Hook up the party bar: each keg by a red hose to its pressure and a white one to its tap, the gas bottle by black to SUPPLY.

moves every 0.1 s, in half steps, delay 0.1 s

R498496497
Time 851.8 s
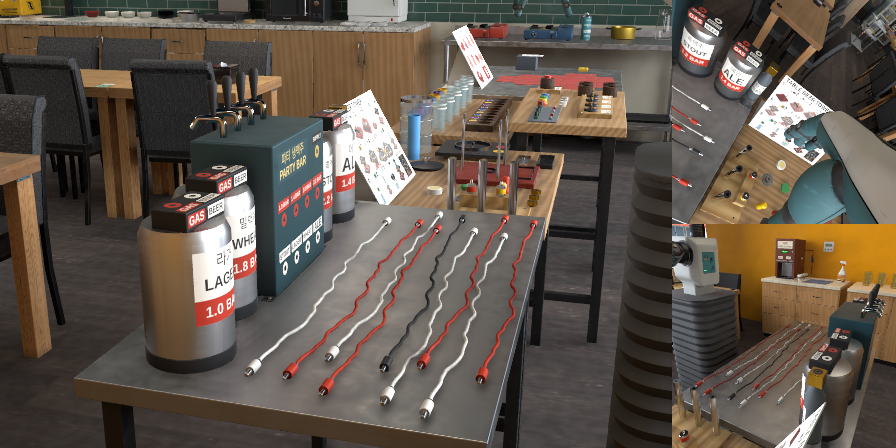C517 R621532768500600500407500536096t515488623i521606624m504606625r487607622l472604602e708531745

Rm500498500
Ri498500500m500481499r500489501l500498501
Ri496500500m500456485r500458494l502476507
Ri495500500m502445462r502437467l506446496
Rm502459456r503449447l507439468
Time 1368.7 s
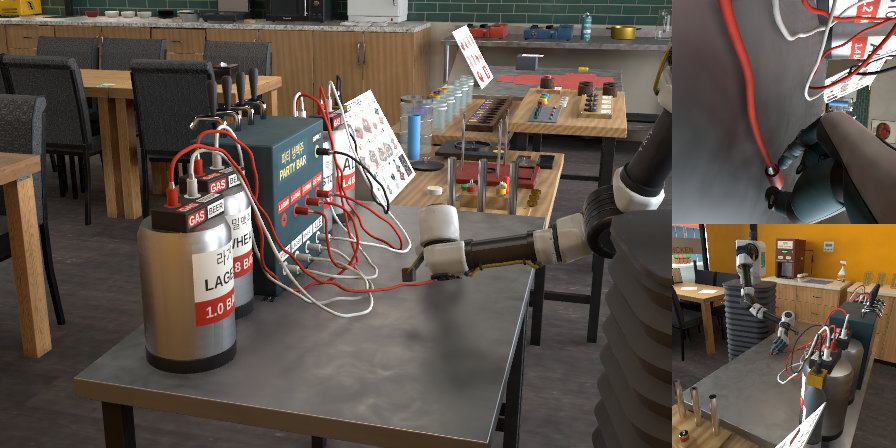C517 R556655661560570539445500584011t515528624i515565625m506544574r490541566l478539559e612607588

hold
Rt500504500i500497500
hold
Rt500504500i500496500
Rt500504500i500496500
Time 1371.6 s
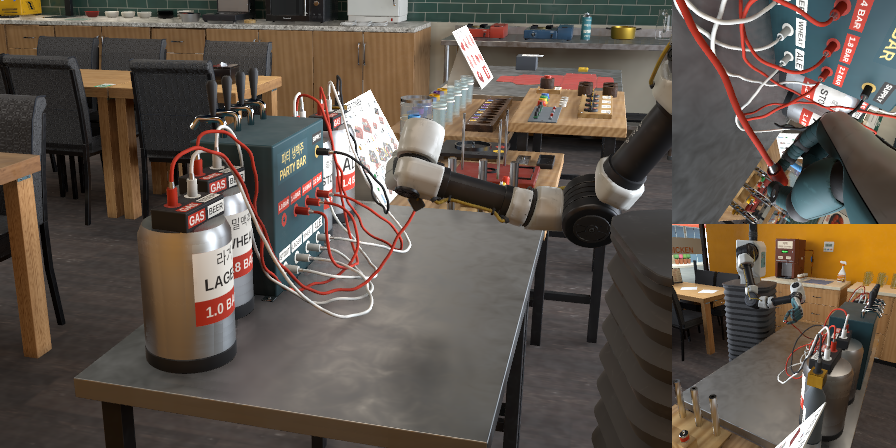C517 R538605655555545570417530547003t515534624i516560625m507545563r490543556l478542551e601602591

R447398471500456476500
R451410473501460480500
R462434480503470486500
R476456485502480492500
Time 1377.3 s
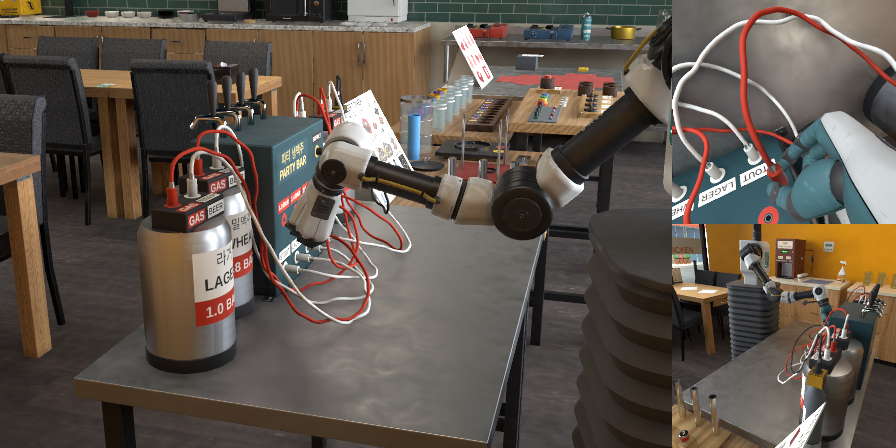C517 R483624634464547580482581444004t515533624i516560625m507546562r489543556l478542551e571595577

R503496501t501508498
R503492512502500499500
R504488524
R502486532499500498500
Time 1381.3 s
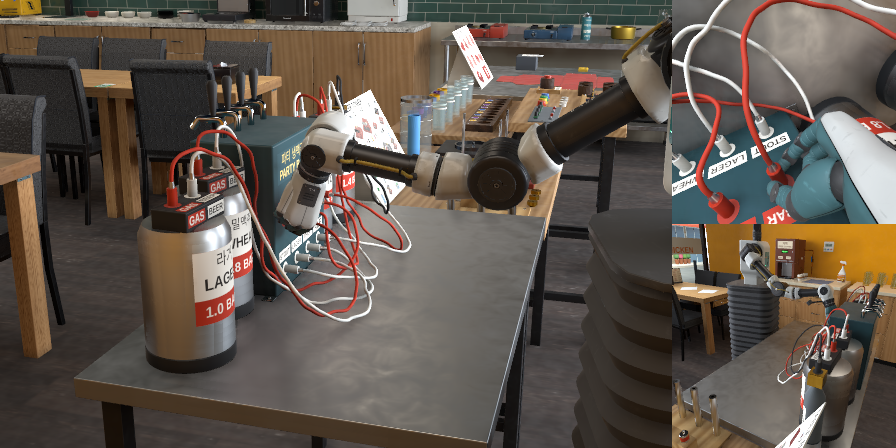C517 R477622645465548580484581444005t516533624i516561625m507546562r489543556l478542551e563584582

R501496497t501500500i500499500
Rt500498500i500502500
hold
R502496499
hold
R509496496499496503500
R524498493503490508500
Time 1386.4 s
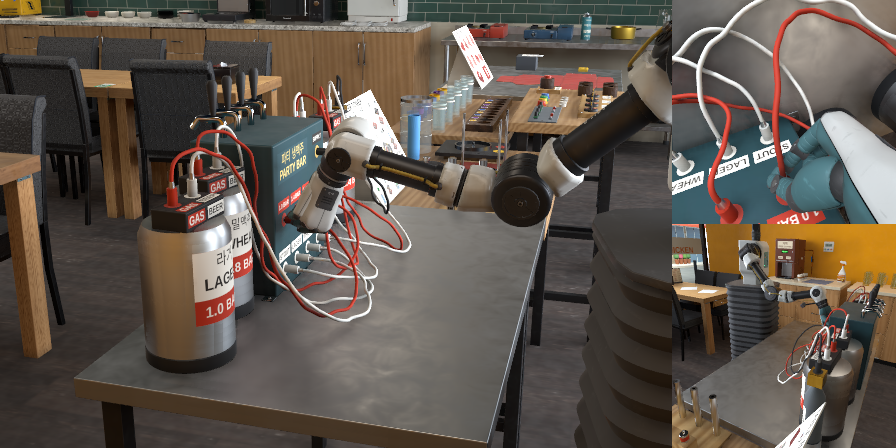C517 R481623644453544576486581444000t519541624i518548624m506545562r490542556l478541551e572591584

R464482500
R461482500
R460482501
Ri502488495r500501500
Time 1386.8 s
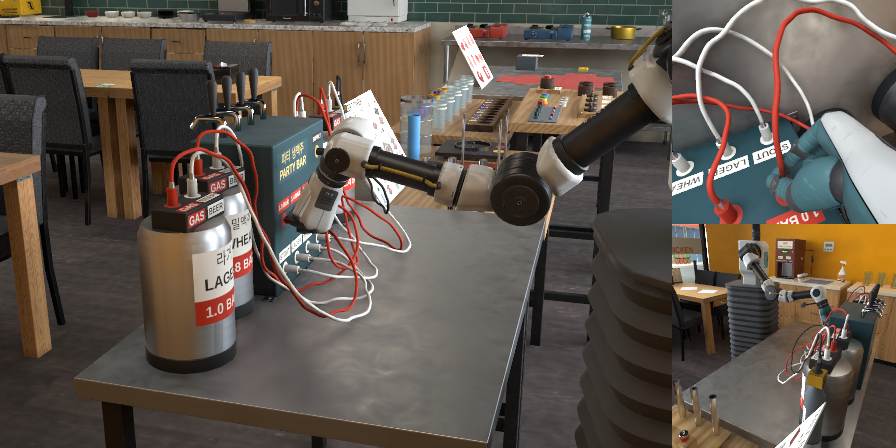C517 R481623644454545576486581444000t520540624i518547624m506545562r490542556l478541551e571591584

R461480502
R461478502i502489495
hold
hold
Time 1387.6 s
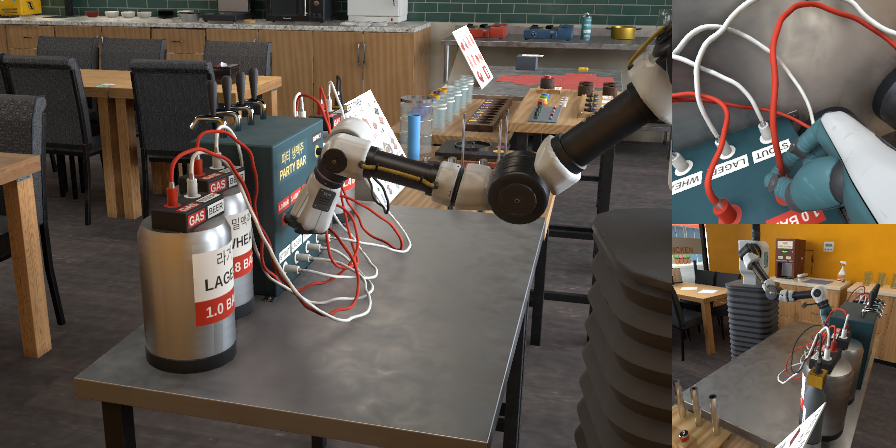C517 R479623645453544577485582444000t523543623i519550625m506545562r490543556l478541551e570590584

R470480491
Rt491514495
Ri501484493
hold
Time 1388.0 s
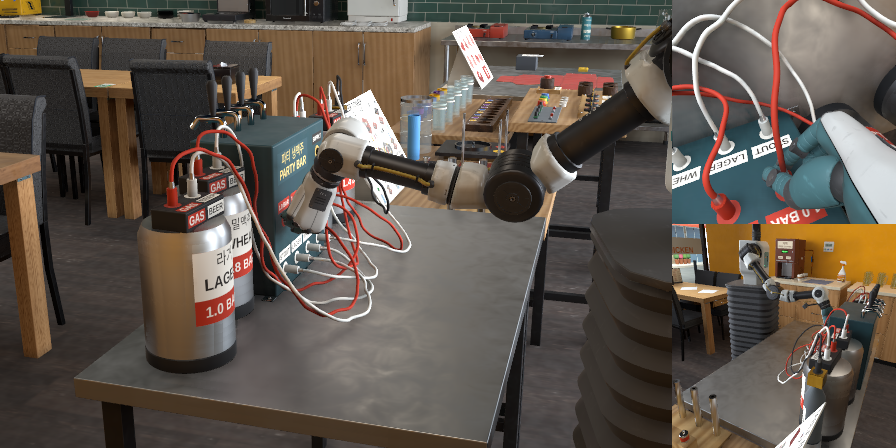C517 R478623645453544577485582444000t527545623i519552625m506545562r490543556l478541551e569589584

hold
hold
hold
R488486493
R501494497
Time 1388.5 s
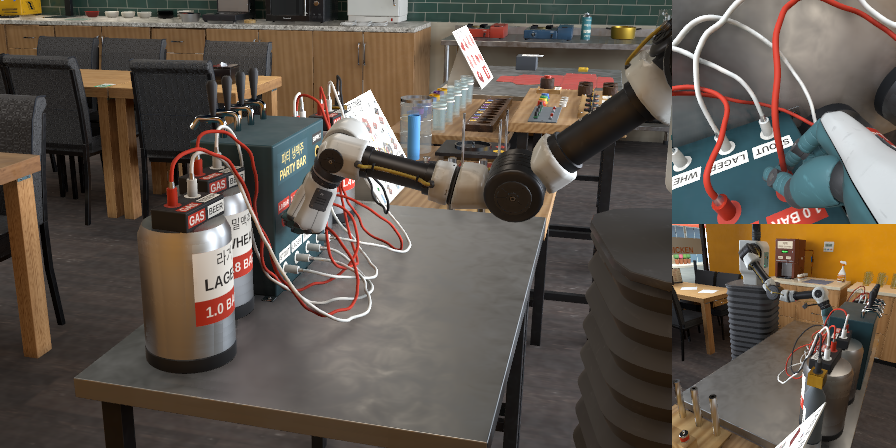C517 R479623646453544576485582444000t525545623i517552625m506545562r490543556l478541551e570590584

R502496499
Rt494513495i503484493
Rt493507497i502490496m500500502r500499502l500499501
Rt492495500i500503499m500499507r500498506l501498506
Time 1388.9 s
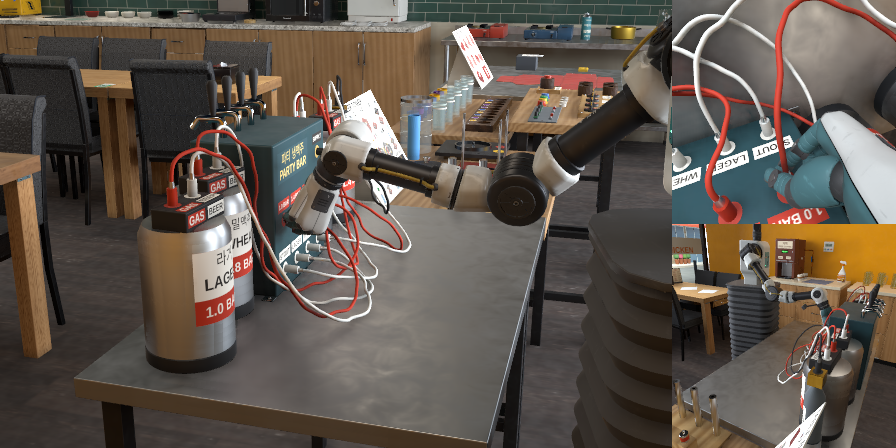C517 R479624646452543576485582444000t524544623i517552625m506545563r490543556l478541551e572591585

Rt491486501i499511500m500500507r500498505l501498505
Rt490485501i498512500m500499509r500498507
Rt491486501l500500502
Rt497494500
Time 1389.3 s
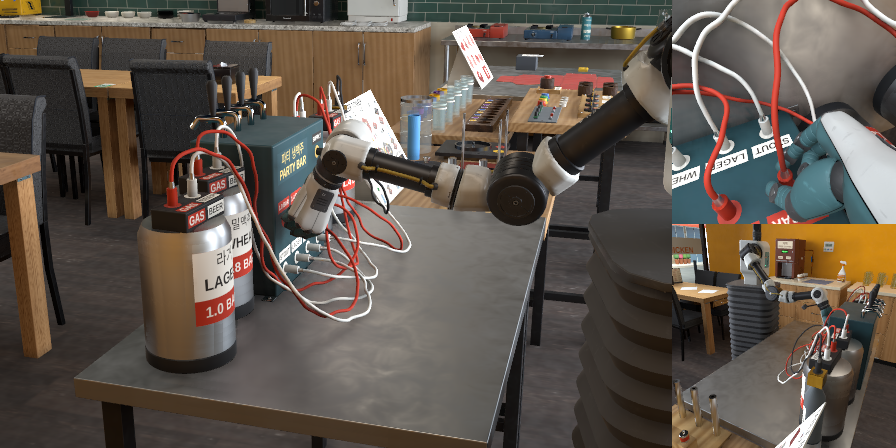C517 R478623645451543576484581444008t515530624i515563625m507544573r490540564l479539556e571591585

Rt500499500r500500502l500500502
R505494497t501502500
R513492494l500500502
R521492488
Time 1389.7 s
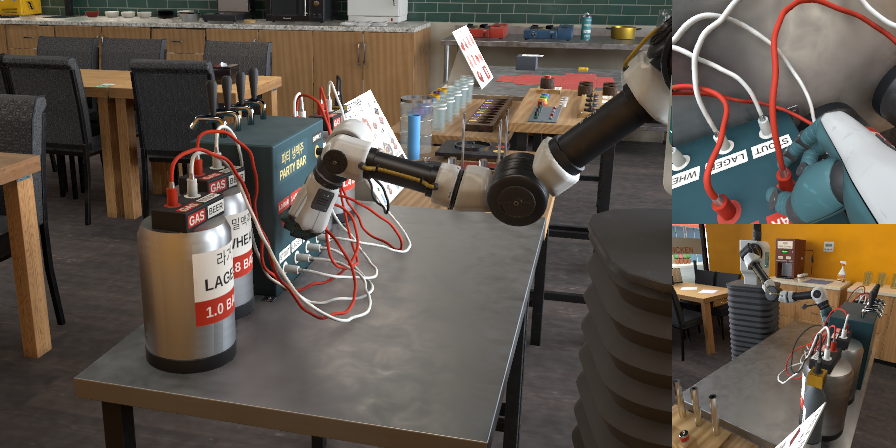C517 R480623645451543576484581444009t514529624i515564625m507544574r490540566l478539558e573592585

R523492484
R522492485
R513492491
hold
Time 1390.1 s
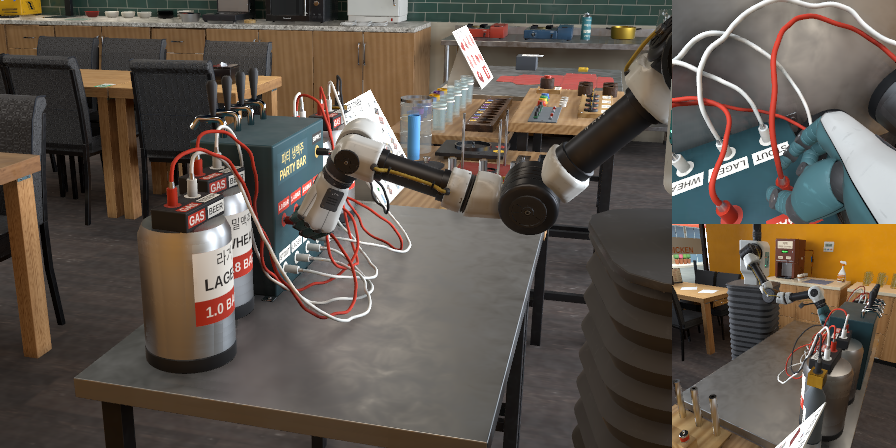C517 R484622643451543576484581444009t514530624i515564625m507544574r490540566l478539559e577595585

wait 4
R502494499
hold
hold
R501496497
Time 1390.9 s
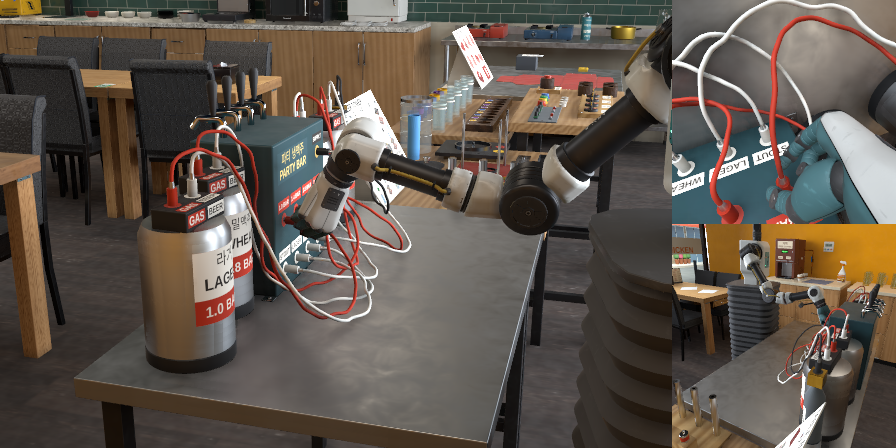C517 R483622643451543576484581444009t514530624i515564625m507544574r490540566l478539559e577595585

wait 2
R497496495
R494498494t500504500i500496500
R497498495
Rt500504500i500496500
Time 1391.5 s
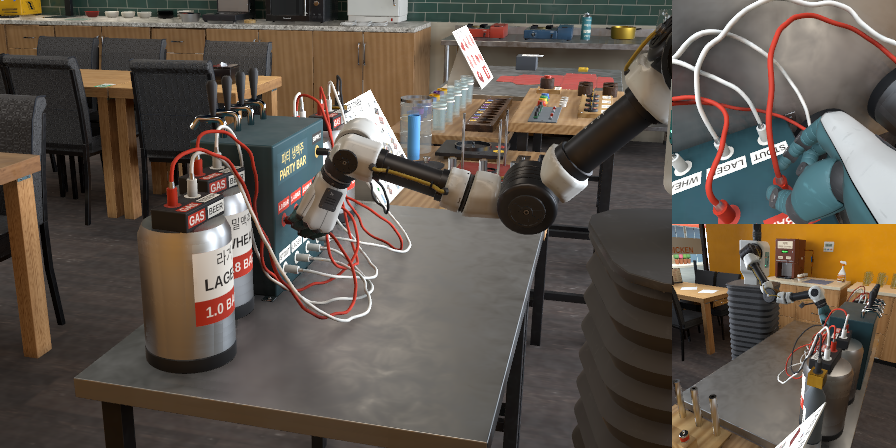C517 R482622642451543576484581444005t515532624i515561625m507544574r490540566l478539559e576595585

Rt500504500i500496500
Rt500504500i500496500
Rt500504500i500496500
Rt500504500i500495500
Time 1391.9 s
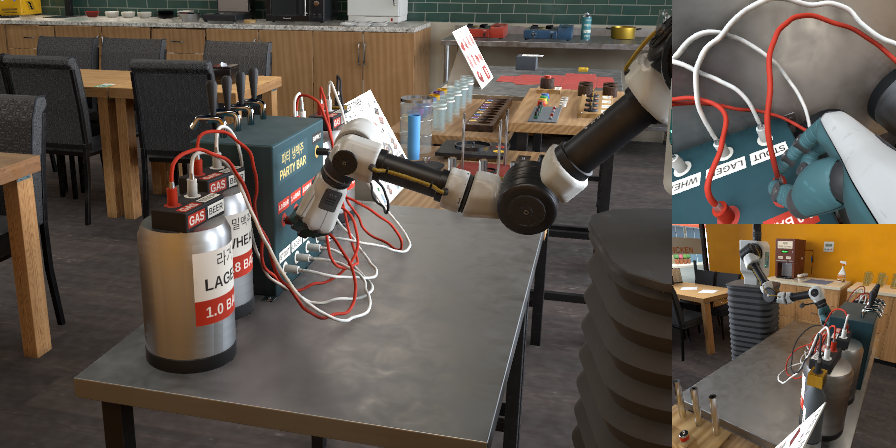C517 R482622642451543576484581444000t515536624i516557626m507544574r490540566l478539559e576595585

Rt501502499i501497499
Rt501510497i502489497m500500498r500501498l501500499
Rt502517494i503483493m500500497r500500497l501500497
Rt502519493i503481492m500500497
R500494500i503482493m500500497r500500497l501500497
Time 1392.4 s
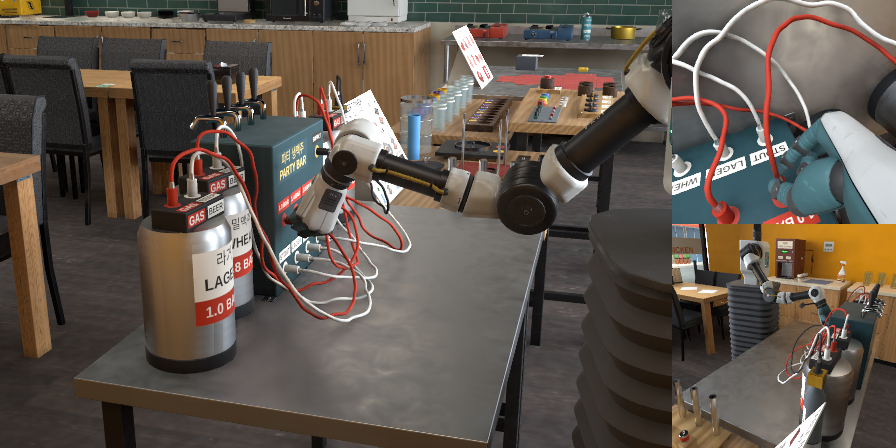C517 R482622642451543576484581444000t515537624i516555626m507544572r491540564l479539557e576595585

R499494503m500500497r500500497l501500498
Rm500500497l500500498
R498494501m500500497r499500497l500500498
R492492503
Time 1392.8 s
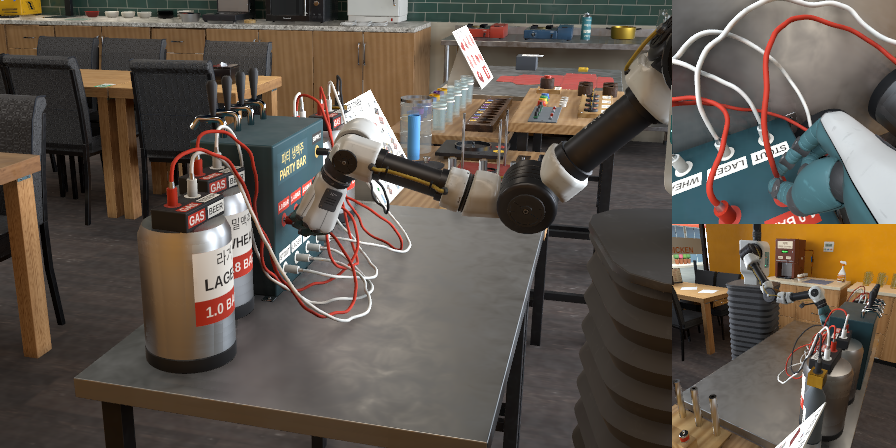C517 R482622643452543576484581444000t515537624i516555626m507544568r491540561l479539555e575594585

R488490503m500500497r500500497l500501498
R483490504
R477488506m500500497r500501498l500501498
R476488507
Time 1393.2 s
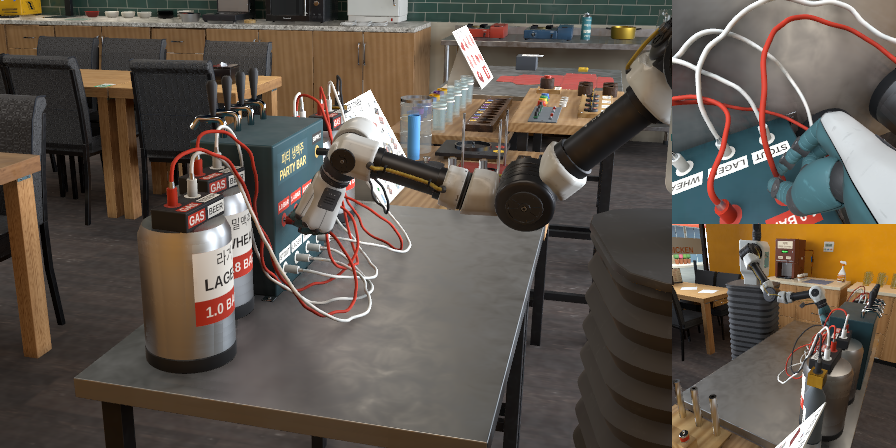C517 R482622643452544576485581444000t517538624i516555626m507544565r490540558l479540552e573593585

R474488508
R474488508m500501499r500501499l500501499
hold
hold
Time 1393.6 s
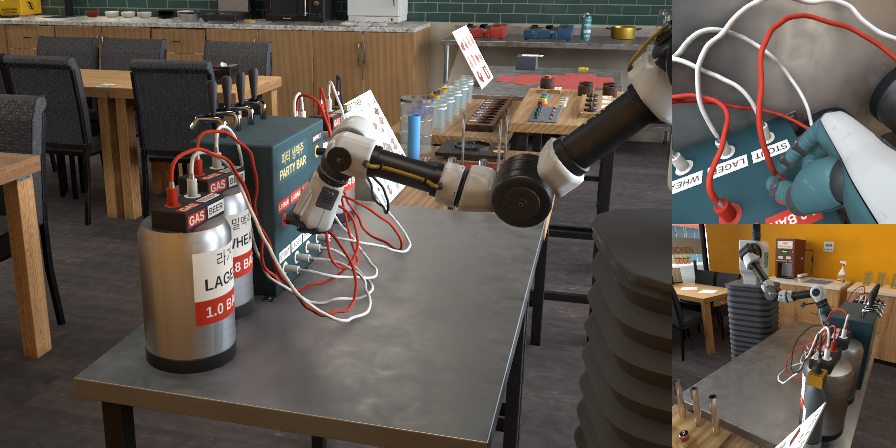C517 R481622644453544576485581444000t519538624i517556626m507544563r490541557l478541551e572592585

R473486506r499502499
R470486506
R467484508
hold
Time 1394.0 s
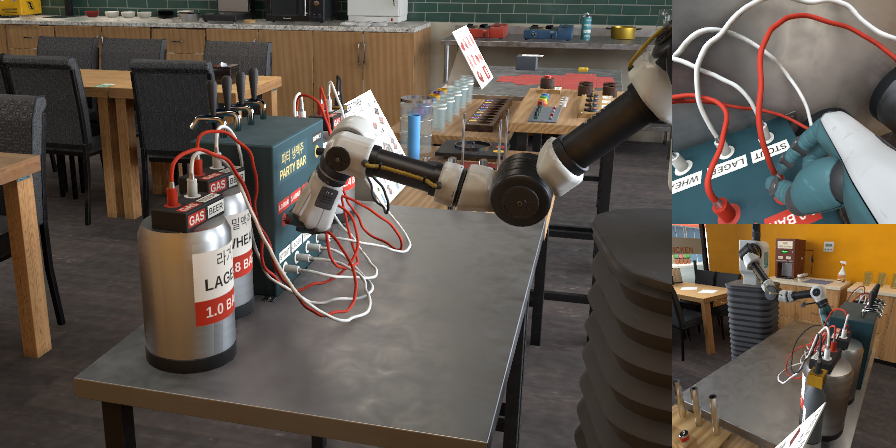C517 R480622643453544576485581444000t519538624i517556626m507545563r490543556l478542551e571591584

R473488511
hold
hold
hold
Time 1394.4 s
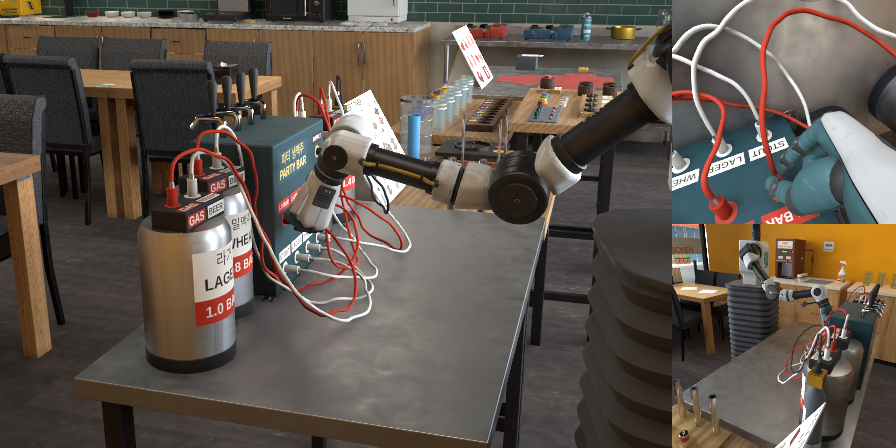C517 R480622643453545576486581443000t519538624i517555626m507545563r490543556l478542551e570590584

hold
R480490506
R488492503
R496494501
R501496497
Rt498512496i502488495m500500502r500499502l500499501
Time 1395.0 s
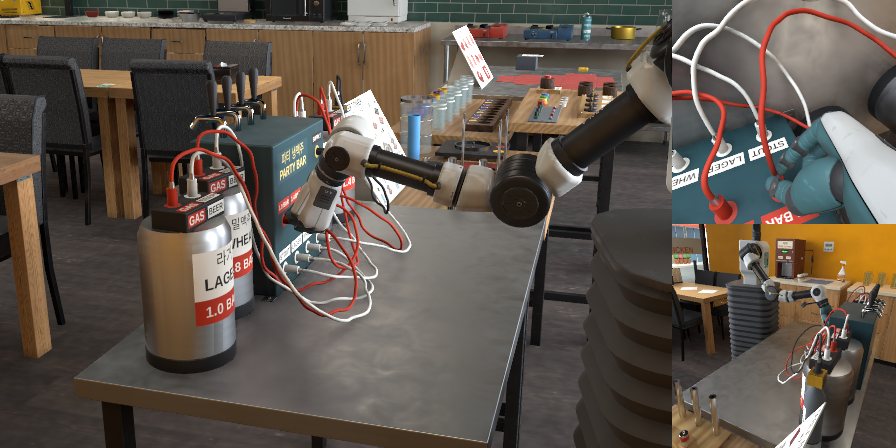C517 R480622643452543576485581444000t518538624i517555626m507545563r490543556l478542551e573593584

Rt497501499i500500498m500500504r500498506l501498505
Rt497493500i499507499m500497508l500499506
Rt497492500i498508500m500499509r500499507l501499507
Rt497492500i498508500
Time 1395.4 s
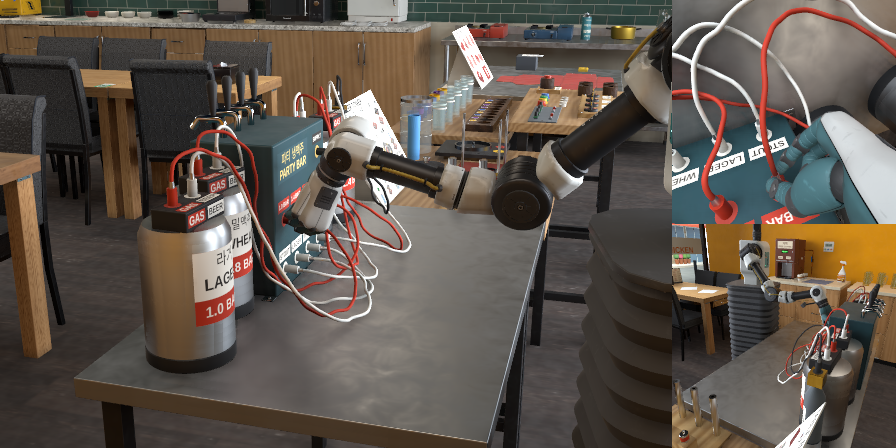C517 R480622643452543576484581444002t517534624i516559625m507543569r490541561l478540556e573593584

Ri499504500r500499503l501499503
Rt500499500i500501500r500500502
R507494496t500499500i500501500
R508484480
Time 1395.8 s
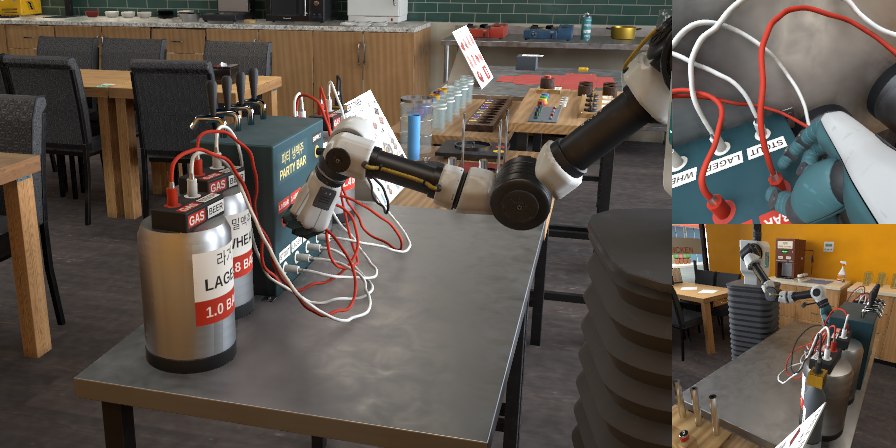C517 R480621643451543576484581444011t515529624i515565625m507544574r490540566l479539560e573593584

R511474463498500501500i500501500
R518462452497498502500
R532454447496498505500
R560448453496500505500
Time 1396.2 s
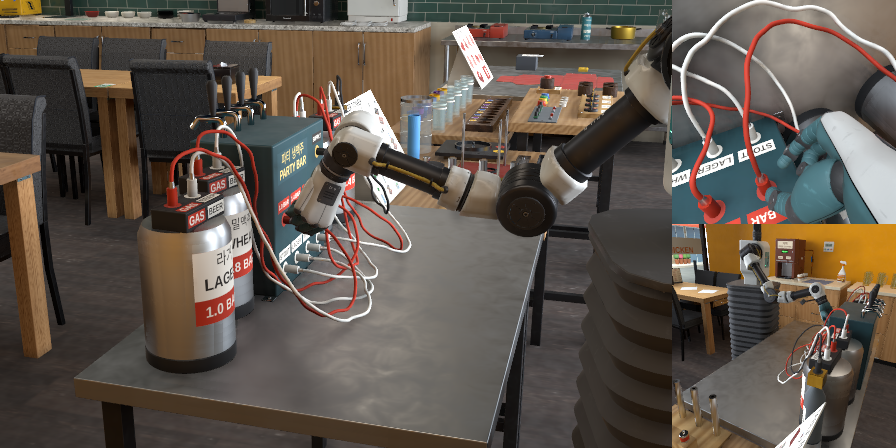C517 R483616635450543575483580443012t515528624i515565625m507544574r490540566l479539560e578597582

R585442462497500502500t500493500i499507500
R602438472t500481500i499519500
R607440476501502497500t500471500i500529500
R603444477502502496500t500467499i500529500
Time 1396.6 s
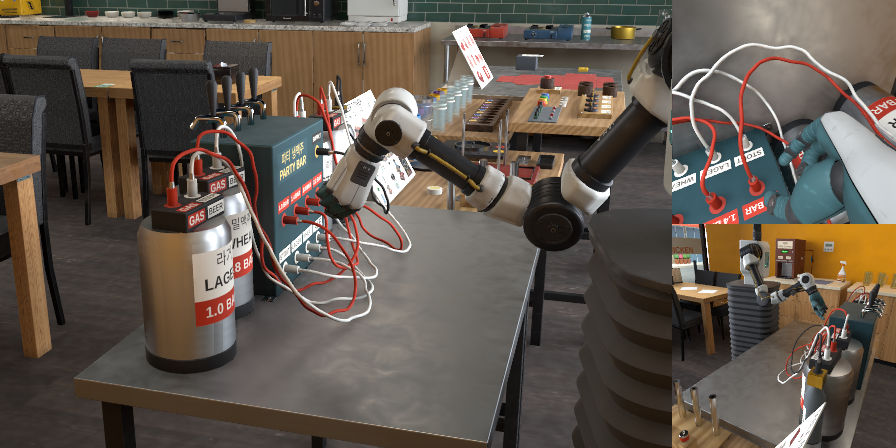C517 R501604628449544574482579441030t515516624i514578625m507544574r490540566l479539560e592603588

R589450479504502495500i501522498
R568460483505502497500
R545474489
R523486494502500499500
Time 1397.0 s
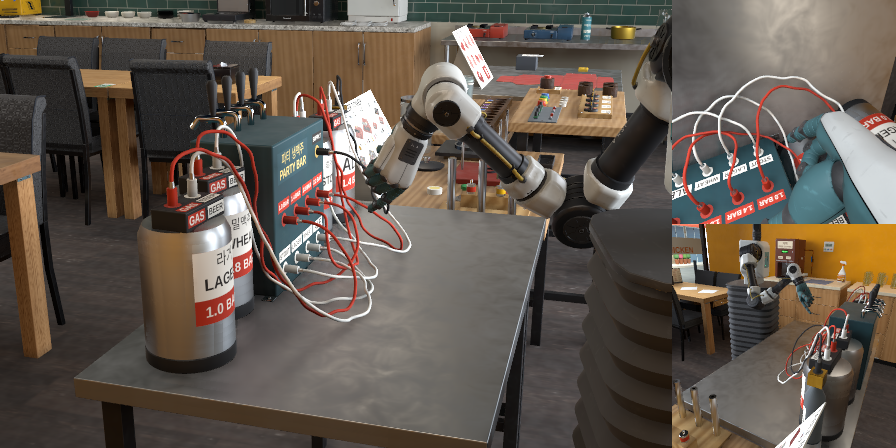C517 R518595624451543576483581444071t515488623i515605624m507544574r490540566l479539560e602603595

R508494497501500497500
hold
hold
hold
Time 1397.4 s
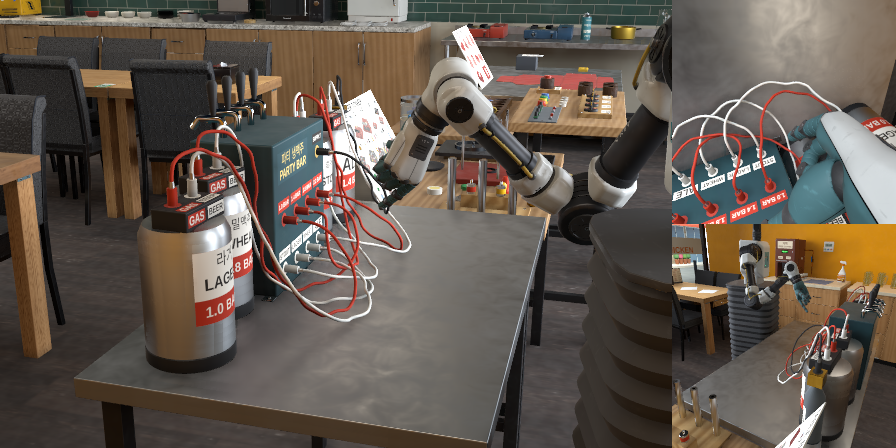C517 R520595624451543576484581444072t515488623i515605624m507544574r490540566l479539560e603603595

hold
hold
hold
hold
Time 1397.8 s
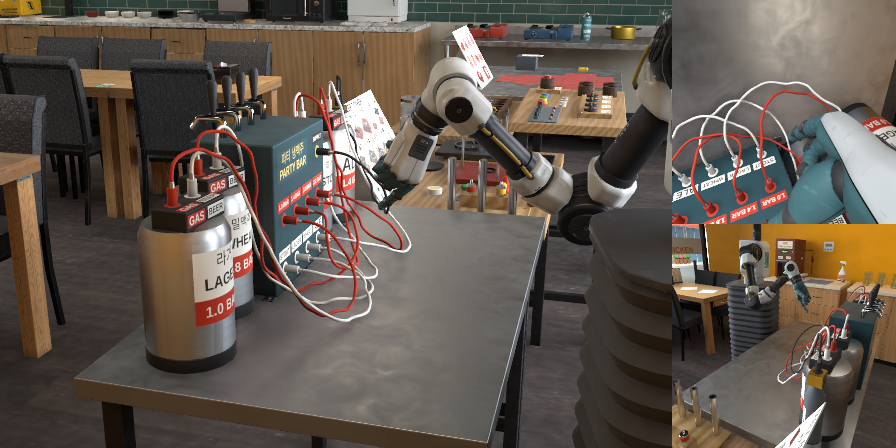C517 R520595624451543576484581444072t515488623i515605624m507544574r490540566l479539560e603603595

hold
hold
hold
hold
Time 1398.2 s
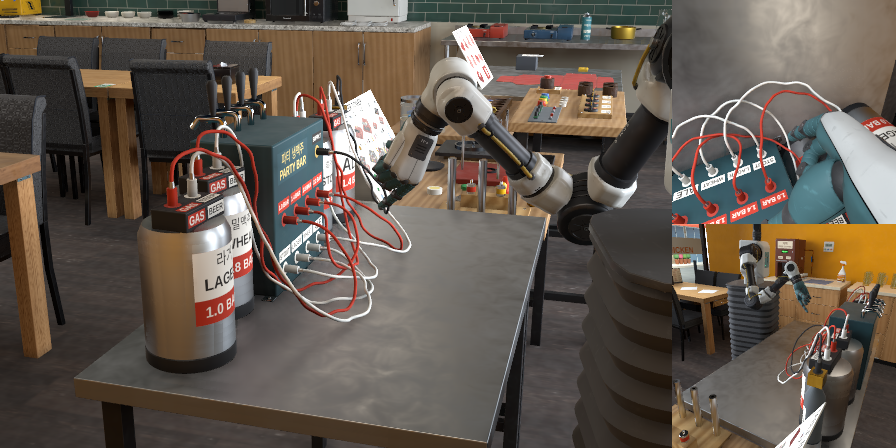C517 R520595624451543576484581444072t515488623i515605624m507544574r490540566l479539560e603603595

done
